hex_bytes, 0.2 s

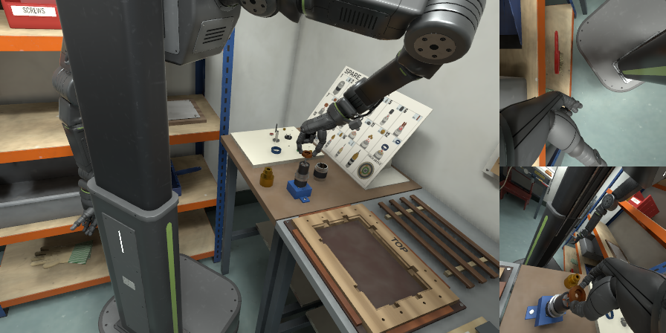R 202 430 751, -2 100 -2, -97 -1 22, 13, tips 13 22 104, 13 57 105, 6 38 53, -9 35 47, -18 35 43. L -480 790 744, -36 58 -73, -12 -81 -58, 81, tips 13 10 103, 18 -89 104, 3 -90 105, -11 -90 102, -24 -88 86. Base. Camera 1375, 5 55 83, 100 -9 0

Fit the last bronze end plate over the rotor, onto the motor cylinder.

7F4809804800800800FFF800800800800800800800800800800800800800800800800800800800800800000800800800800800800800800800800800800800800800800800800
